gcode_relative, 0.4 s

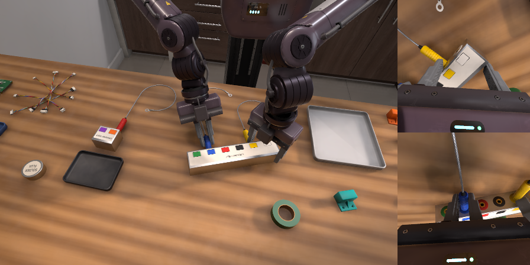R 517 -187 24, 46 24 -85, -23 96 14, 15. L 548 -36 40, -2 -1 -100, 68 73 -2, 75. Camera 898 -203 562, -60 -1 -80, -2 100 0

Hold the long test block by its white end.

T1 G91 G1 X-0.9 Y0.0 Z-0.3 A4.3 B1.2 C-0.1 S0.2
T2 G91 G1 X0.4 Y0.2 Z0.0 A0.0 B0.0 C0.0 S65.0
